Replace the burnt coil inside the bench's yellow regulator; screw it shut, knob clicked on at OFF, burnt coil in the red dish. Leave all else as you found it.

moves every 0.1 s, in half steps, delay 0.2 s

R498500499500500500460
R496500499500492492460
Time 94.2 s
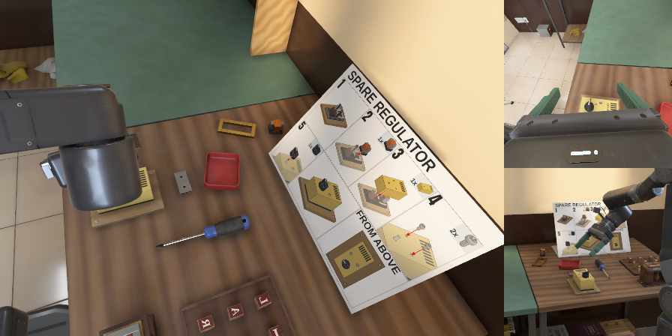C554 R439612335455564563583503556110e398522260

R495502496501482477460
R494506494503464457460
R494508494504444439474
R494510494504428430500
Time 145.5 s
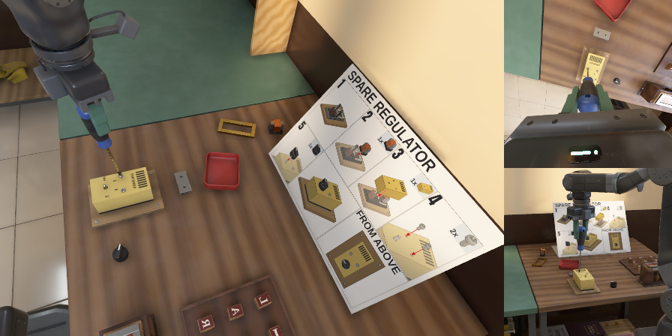C554 R445600339500600500554500416031e389522267

R498500499500612500500
R498498499500614500500
R498498499500614500500
R498498499500612500500
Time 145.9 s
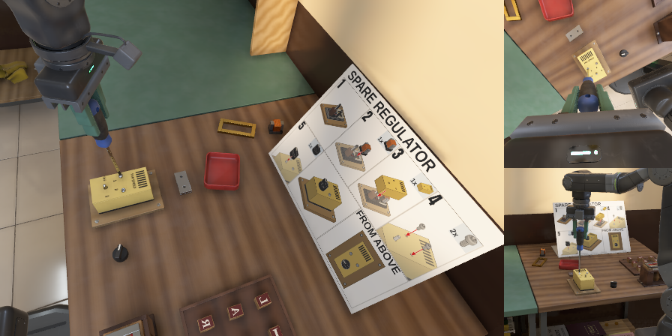C554 R445600339500600500471500404031e389522268

R500498500500612500500
R500498500500614500500
R500498500500614500500
R498498499500612500500
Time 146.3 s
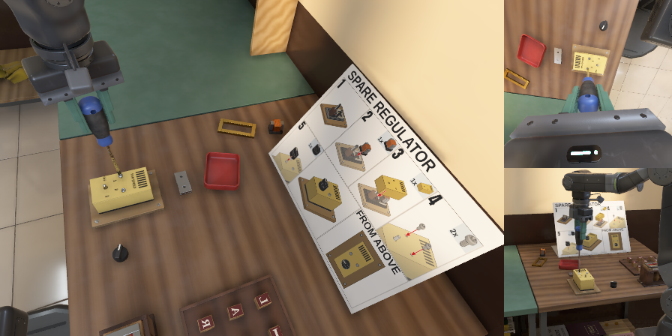C554 R445600339500600500408500460031e390522268

R499498498500612500500
R501498498500614500500
R501498498500614500500
R499500498500612500500
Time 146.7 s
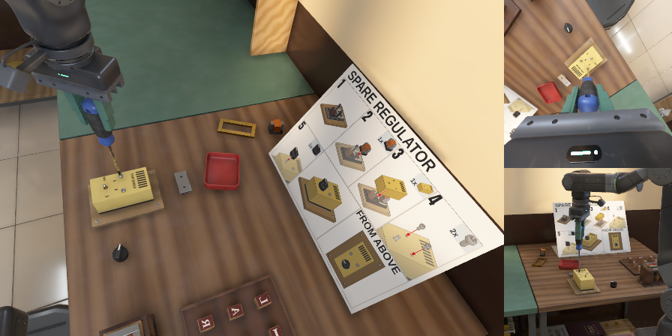C554 R446600339500600500410500544031e390522268

R499500498500612500500
R499498498500614500500
R499498498500614500500
R497498497500614500500
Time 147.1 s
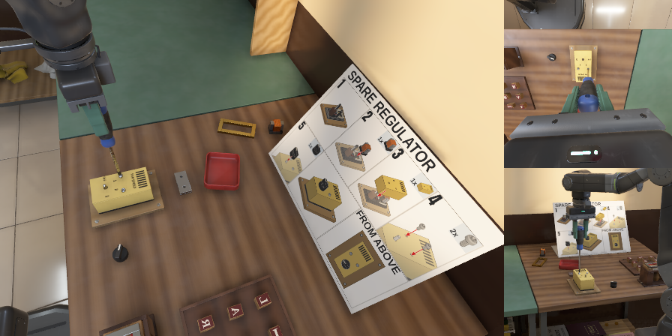C554 R446600339500600500475500597031e390522268

R497498497501614498500
R499498498501604498500
R499504498500564500500
R498510499500514500500
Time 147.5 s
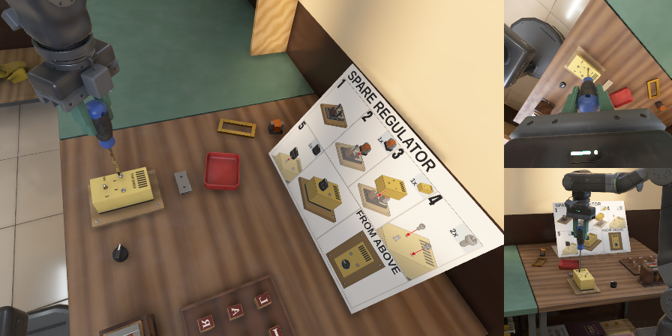C554 R446600339500600500557500582031e390522268

R498508499500456500500
R498502499500410500500
R498502499500390500500
R498502499500386500500
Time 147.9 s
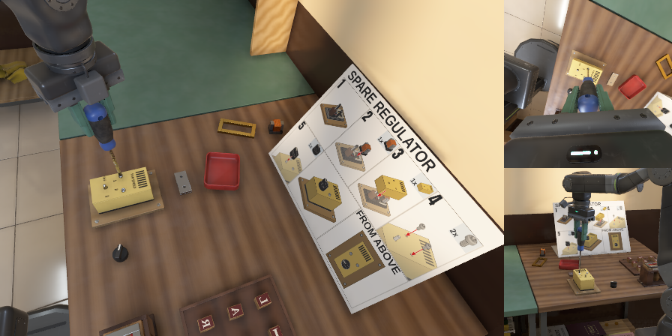C554 R446601339500600500552500585031e390522268

R498502499500386500500
R498502501498386501500
R498502501498384499500
R498502499500384500500
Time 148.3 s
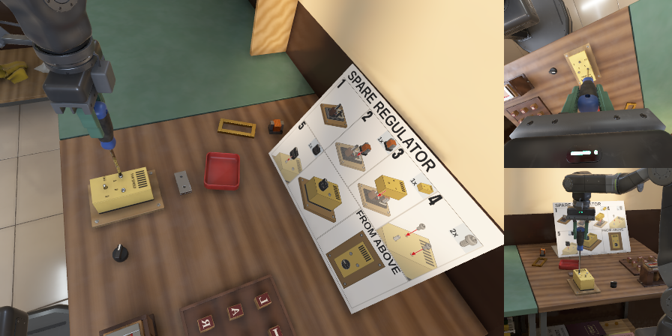C554 R446601339501600500470500595031e390522268

R498502499500386500500
R498502499498386499500
R496502499498384499500
R496502499500384500500
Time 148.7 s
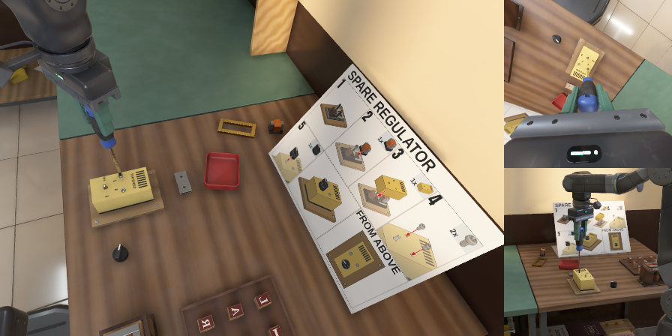C554 R446601339500600500408500539031e390522268

R496502499498386499500
R496502499498386499500
R499502498500386500500
R499502498500386500500
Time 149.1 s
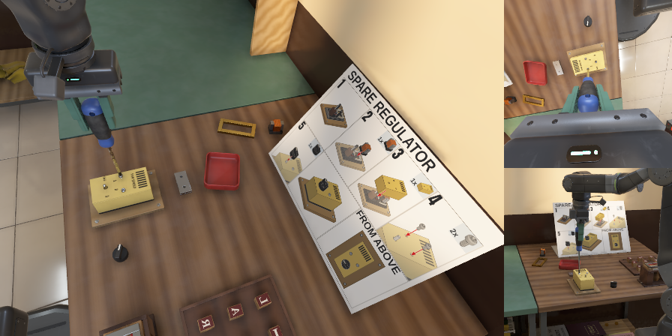C554 R445601339500600500410500456031e389522268

R497502497498384499500
R496502499498384499500
R499502498500386500500
R499502498500386500500
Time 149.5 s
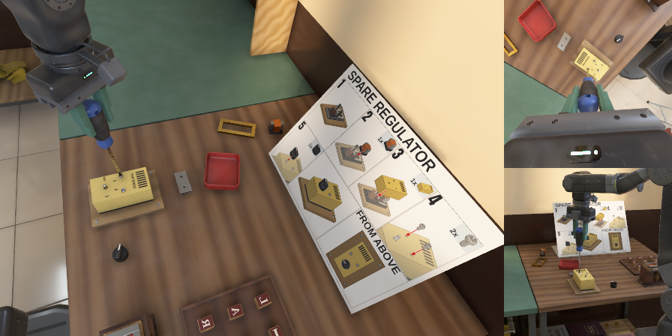C554 R445601339500600500476500403031e389522268

R499502498500386500500
R499502498498392499500
R499502498498432499500
R498502499500476500500
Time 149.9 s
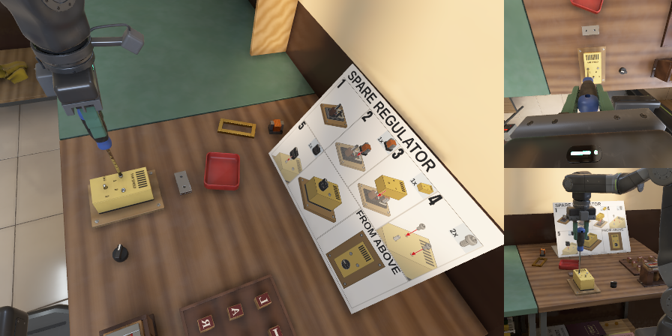C554 R445601339500600500557500418031e389522268

hold
hold
R498496499
R499490498500506500500
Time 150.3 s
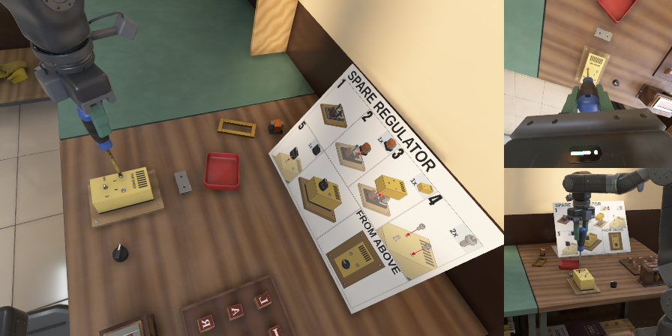C554 R445601339500600500572500430031e389522268

R500490494500544500500
R501494490500584500500
R503498490500602500500
R503498489500604500500
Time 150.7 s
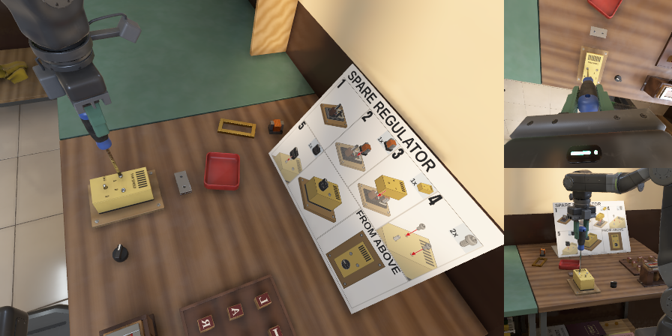C554 R446600338500600500545500411031e389522267

R503498489500604500500
R503498489500606500500
R503498489500606500500
R503498489500604500500
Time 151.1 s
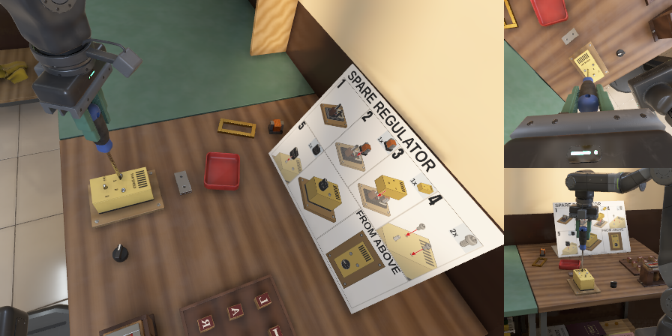C554 R447600335500600500467500406031e389521266

R503498489498604499500
R503500489498606499500
R503500489500606500500
R503498489501604498500
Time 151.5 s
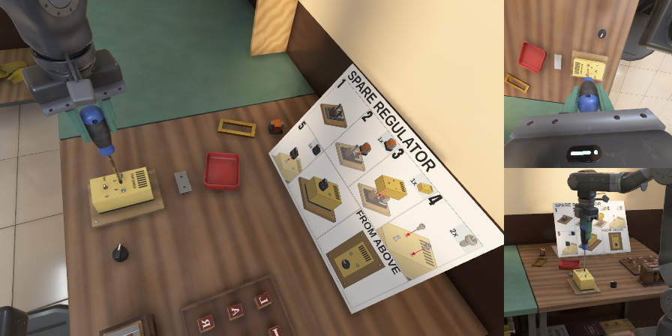C554 R448600333500600499409500458031e389521265

R503498489500604500500
R501498490500606500500
R500498494500606500500
R499498498501606498500
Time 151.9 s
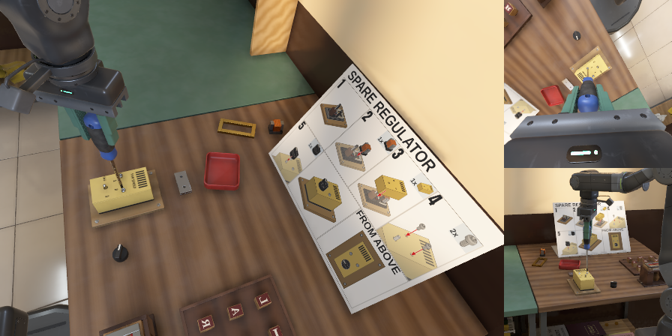C554 R449600331500600500407500537031e389521264

R501498498501606498500
R499498498500604500500
R499498498502604501500
R499498498502598501500
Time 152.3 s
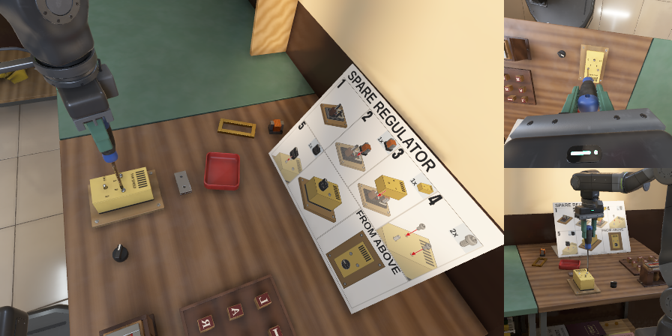C554 R449600330500600499462501592031e389521263

R498498499500560500500
R498498499500520500500
R498498499500504500500
hold
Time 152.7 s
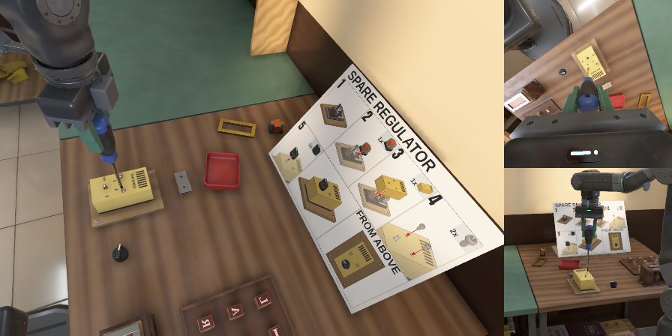C554 R449600331500600500508500600031e389521263

hold
R500508500
R500516500501492498500
R500512500500456500500
R500504500500416500500
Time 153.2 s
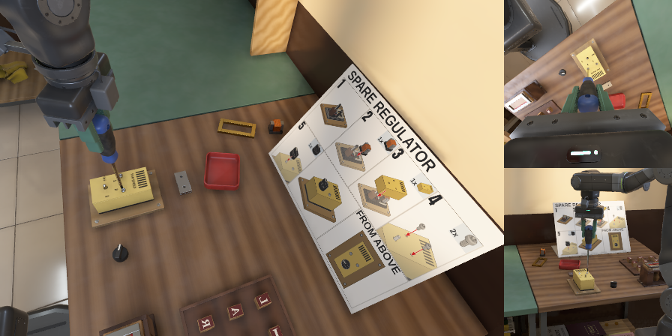C554 R449601331500600500508500600031e389521264

R498504499500396500500
R498504499500394500500
R498502499500394500500
R498502499500394500500
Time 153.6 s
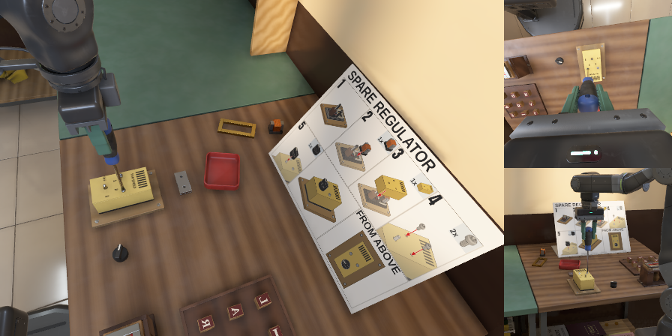C554 R449602331500600500448500585031e389521264

R498502499501394498500
R496502499499394498500
R498502499499394498500
R498502499500392500500
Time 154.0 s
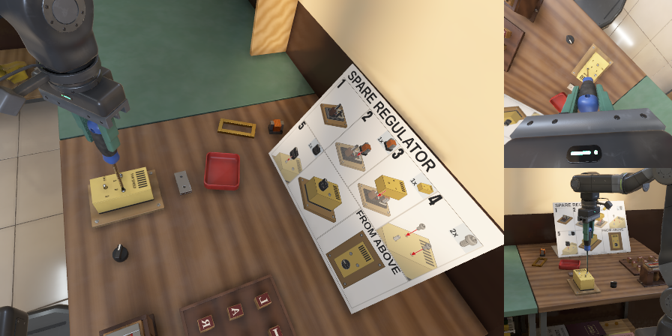C554 R449602331500600500402500521031e389521264

R498502499500392500500
R498502499501394498500
R498502499501394498500
R499502498501394498500
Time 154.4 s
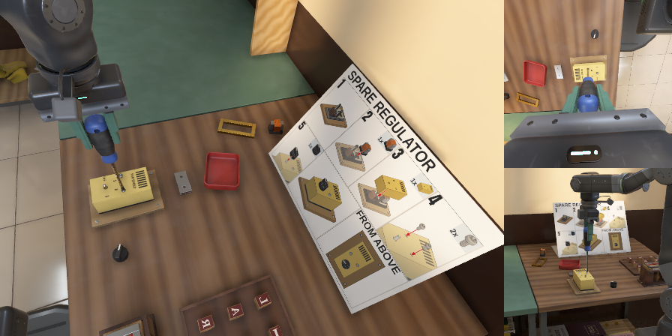C554 R449602331499600500418499443031e389521264

R499502498501394498500
R499502498501394498500
R499502498501394498500
R499502498501394498500
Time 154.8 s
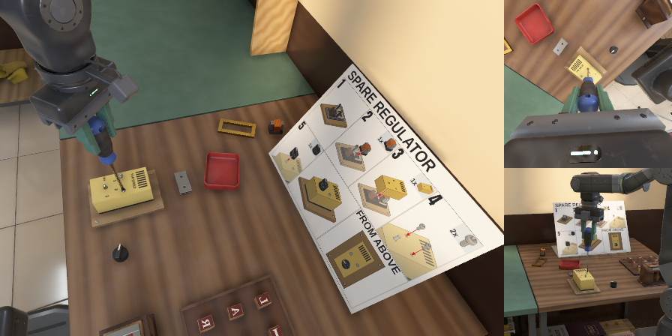C554 R449602331500600500484500401031e389521264

R501502498501394498500
R501502498500400500500
R500502500500438500500
R498502499501478498500
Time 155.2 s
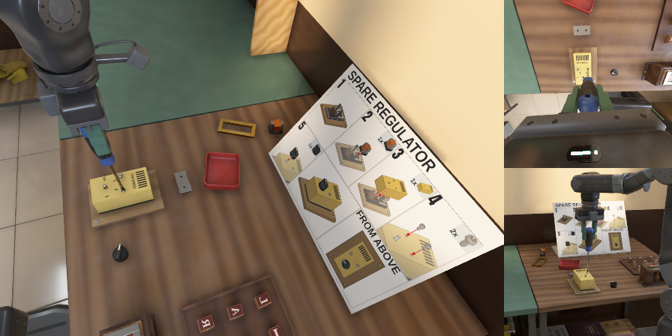C554 R449602330500600500560500420031e389521264

hold
hold
R500496500
R500490500500508500500
